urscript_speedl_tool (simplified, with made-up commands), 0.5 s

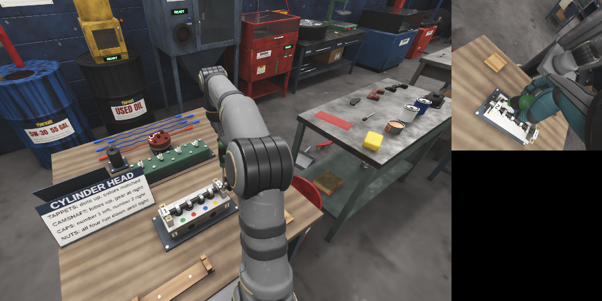R -7 443 521, -18 93 33, 43 37 -82, 31, tips 13 18 104, 20 61 105, 5 63 105. Base. Camera 753, 0 65 76, 100 0 0

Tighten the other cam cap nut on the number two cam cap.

speedl(in_tool([0.000, 0.001, 0.001, 0.00, -0.15, -0.38]), a=5)
rq_move(152)
set_thumb([-0.001, -0.020, 0.003])
set_index([0.002, 0.012, 0.002])
set_middle([0.000, 0.018, 0.004])
set_base([0.000, 0.000, 0.000])
